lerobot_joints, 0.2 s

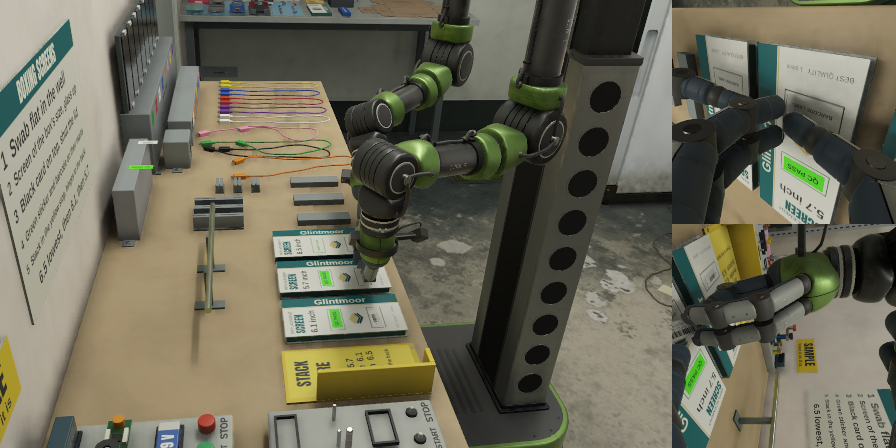R joints -47 -4 93 28 -50 -41, 368 250 926, 22 97 -7, 1 7 100, 126, tips 0 -75 145, 12 75 146, -12 74 147. L joints 30 -7 106 0 -98 -123, 370 298 853, -2 -64 -77, 5 77 -64, 0, tips 0 8 145, 12 -8 146, -12 -6 147. Torso joints 692. Base. Camera 590 1213 1463, -15 -85 -50, -99 15 5
{"right_j1.pos": -47.1, "right_j2.pos": -4.2, "right_j3.pos": 93.0, "right_j4.pos": 28.1, "right_j5.pos": -50.3, "right_j6.pos": -41.0, "right_grip.pos": 100, "right_thumb_x.pos": 0.0, "right_thumb_y.pos": -75.0, "right_thumb_z.pos": 145.4, "right_index_x.pos": 11.5, "right_index_y.pos": 74.6, "right_index_z.pos": 146.5, "right_middle_x.pos": -11.5, "right_middle_y.pos": 73.9, "right_middle_z.pos": 146.6, "left_j1.pos": 29.6, "left_j2.pos": -7.4, "left_j3.pos": 106.0, "left_j4.pos": 0.2, "left_j5.pos": -97.6, "left_j6.pos": -122.5, "left_grip.pos": 0, "left_thumb_x.pos": 0.0, "left_thumb_y.pos": 7.7, "left_thumb_z.pos": 145.4, "left_index_x.pos": 11.5, "left_index_y.pos": -7.8, "left_index_z.pos": 146.3, "left_middle_x.pos": -11.5, "left_middle_y.pos": -6.5, "left_middle_z.pos": 147.0, "t1.pos": 691.9, "forward.pos": 0.0, "left.pos": 0.0, "turn_left.pos": 0.0}

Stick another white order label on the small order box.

{"right_j1.pos": -48.2, "right_j2.pos": -2.6, "right_j3.pos": 90.1, "right_j4.pos": 27.8, "right_j5.pos": -48.6, "right_j6.pos": -40.5, "right_grip.pos": 100, "right_thumb_x.pos": 0.0, "right_thumb_y.pos": -75.7, "right_thumb_z.pos": 145.1, "right_index_x.pos": 11.5, "right_index_y.pos": 74.5, "right_index_z.pos": 146.5, "right_middle_x.pos": -11.5, "right_middle_y.pos": 73.6, "right_middle_z.pos": 146.2, "left_j1.pos": 29.3, "left_j2.pos": -7.6, "left_j3.pos": 105.3, "left_j4.pos": -1.1, "left_j5.pos": -95.7, "left_j6.pos": -122.7, "left_grip.pos": 0, "left_thumb_x.pos": 0.0, "left_thumb_y.pos": 6.3, "left_thumb_z.pos": 144.8, "left_index_x.pos": 11.5, "left_index_y.pos": -6.1, "left_index_z.pos": 145.4, "left_middle_x.pos": -11.5, "left_middle_y.pos": -5.3, "left_middle_z.pos": 146.7, "t1.pos": 691.9, "forward.pos": 0.0, "left.pos": 0.0, "turn_left.pos": 0.0}
